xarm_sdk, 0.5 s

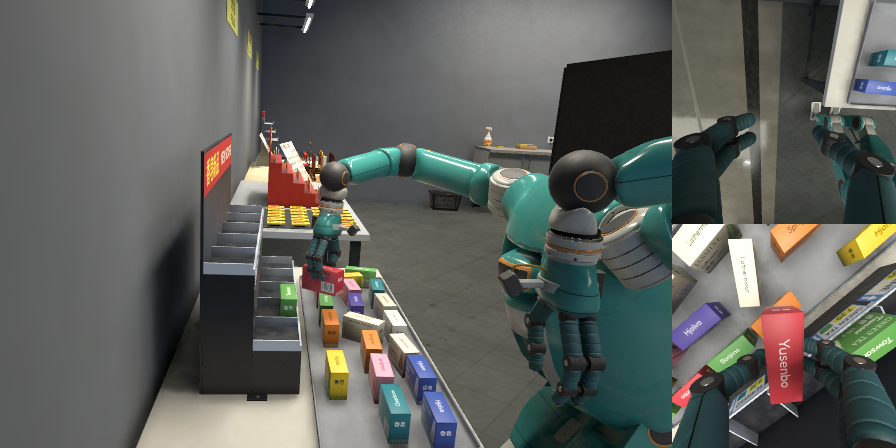R 522 -254 895, 7 9 -99, 60 80 11, 31, tips 0 -25 145, 12 24 146, -12 23 147. L 302 437 992, 0 0 -100, 1 -100 0, 62, tips 0 40 145, 12 -39 146, -12 -39 146. Base. Camera 638 997 1293, -11 -97 -21, -99 10 6
right.set_servo_cartesian([521.6, -253.7, 894.9, 173.7, 0.0, 143.2])
right.set_gripper_position(212)
right.move_thumb(0.0, -25.1, 145.4)
right.move_index(11.5, 23.6, 146.3)
right.move_middle(-11.5, 23.3, 146.6)
left.set_servo_cartesian([302.2, 436.9, 992.3, -180.0, 0.0, 0.6])
left.set_gripper_position(419)
left.move_thumb(0.0, 40.3, 145.4)
left.move_index(11.5, -38.9, 146.2)
left.move_middle(-11.5, -38.9, 146.2)
base.move(0.0, 0.0, 0.0)

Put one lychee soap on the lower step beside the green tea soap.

right.set_servo_cartesian([595.5, -282.0, 900.3, 173.7, 0.2, 96.7])
right.set_gripper_position(115)
right.move_thumb(0.0, -15.5, 142.1)
right.move_index(11.5, 16.7, 144.6)
right.move_middle(-11.5, 16.1, 144.4)
left.set_servo_cartesian([302.1, 436.8, 992.0, -180.0, 0.0, 0.5])
left.set_gripper_position(416)
left.move_thumb(0.0, 39.7, 146.0)
left.move_index(11.5, -38.3, 145.9)
left.move_middle(-11.5, -38.3, 145.9)
base.move(0.0, -0.1, 0.0)
